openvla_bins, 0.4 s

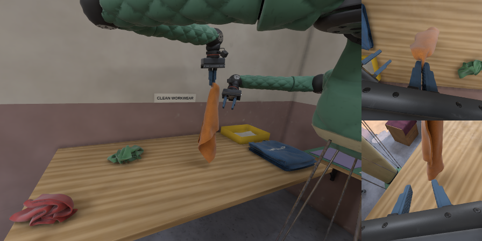R 286 -83 973, -35 84 -42, -90 -18 39, 42. L 162 -193 833, 2 95 30, -98 8 -20, 5. Base. Camera 531, 7 -96 -28

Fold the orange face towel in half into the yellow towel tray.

115 128 119 128 116 124 97 132 129 127 127 153 134 6 128 128 128
